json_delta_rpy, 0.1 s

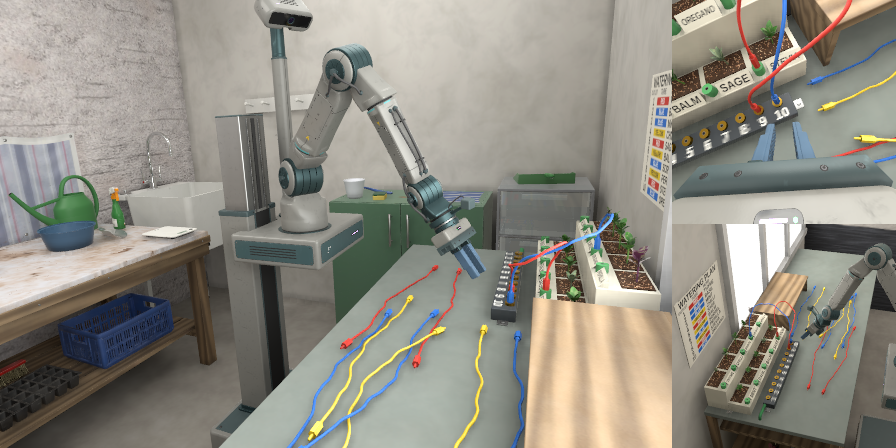R 590 -129 106, 58 -9 -81, -30 -95 -10, 24. Base. Camera 718 -1151 472, -42 88 -23, 91 42 -6

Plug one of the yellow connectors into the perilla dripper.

{"arm": {"position": {"x": -3.8, "y": -8.6, "z": 2.3}, "rotation": {"roll": 2.3, "pitch": 1.8, "yaw": -2.7}}}
